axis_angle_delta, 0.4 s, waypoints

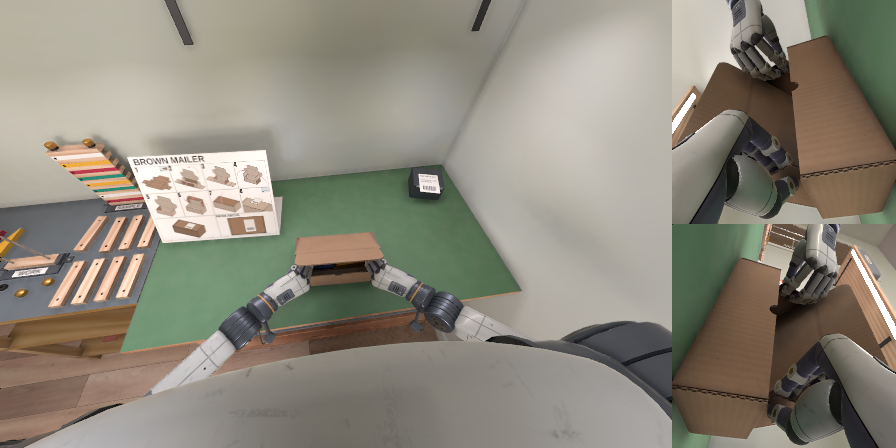R 405 -170 100, 95 7 -30, 1 96 26, 0, tips 15 33 123, 21 46 124, 5 50 125, -12 54 121, -27 60 108. L 421 46 101, 93 -21 -30, 13 96 -26, 0, tips 15 -37 122, 21 -48 124, 3 -50 124, -12 -53 120, -27 -65 108. Base. Head -9 54. Camera 121 -11 705, 58 -9 -81, -15 -99 0

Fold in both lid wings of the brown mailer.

right position: 0.1 0.0 0.0; rotation: 0.68 0.73 -0.04 0.2; gripper: 5.8; thumb: 0.1 -3.1 -0.1; index: 0.0 4.0 0.1; middle: 0.0 3.0 0.1; ring: 0.0 2.7 0.1; little: -0.1 2.6 0.1
left position: 0.1 0.0 -0.1; rotation: -0.66 0.75 -0.03 0.3; thumb: 0.2 -3.3 -1.7; index: -0.2 2.4 -1.5; middle: 0.2 1.3 -0.8; ring: 0.1 0.4 -0.2; little: 0.0 0.0 0.0
base: 0.0 0.0 0.0
head: 0.1 -0.1
